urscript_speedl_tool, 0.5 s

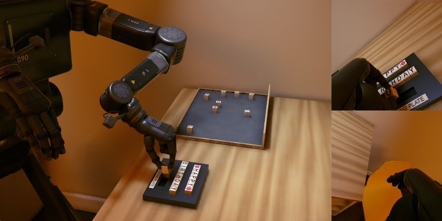R -252 375 694, 0 100 0, 81 0 -59, 96, tips 15 -12 123, 21 106 124, 4 106 125, -13 107 122, -28 104 102. L 0 559 905, 18 98 -5, -94 19 27, 6, tips 15 -32 124, 16 -59 126, 7 -46 63, -10 -43 56, -22 -42 51. Base. Camera 619, 0 41 91, 100 0 0

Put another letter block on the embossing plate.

speedl(in_tool([0.000, 0.000, 0.000, 0.00, 0.00, 0.00]), a=5) # right
rq_move(0) # right
set_thumb([0.000, 0.000, 0.000]) # right
set_index([0.000, 0.000, 0.000]) # right
set_middle([0.000, 0.000, 0.000]) # right
set_ring([0.000, 0.000, 0.000]) # right
set_little([0.000, 0.000, 0.000]) # right
speedl(in_tool([-0.001, 0.005, 0.021, 0.03, -0.02, -0.03]), a=5) # left
rq_move(255) # left
set_thumb([0.000, 0.000, 0.000]) # left
set_index([0.000, 0.000, 0.000]) # left
set_middle([0.000, 0.000, 0.000]) # left
set_ring([0.000, 0.000, 0.000]) # left
set_little([0.000, 0.000, 0.000]) # left
set_base([0.000, 0.000, 0.000])
